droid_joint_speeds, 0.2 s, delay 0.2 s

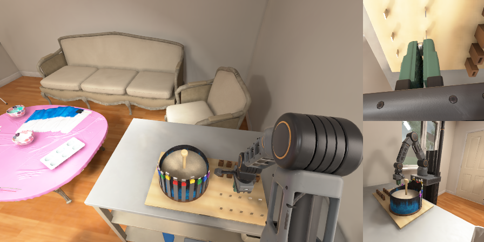R joints 1 29 128 0 23 -99, 410 -5 876, 1 0 -100, 99 14 1, 5. Torso joints 538. Base. Camera 23 180 1574, 74 12 -66, 16 -99 0

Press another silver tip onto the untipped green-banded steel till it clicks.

[-0.51, -0.41, -0.05, 0.04, 0.47, -0.21, 1.00, 0.000, 0.000, 0.000, 0.00]
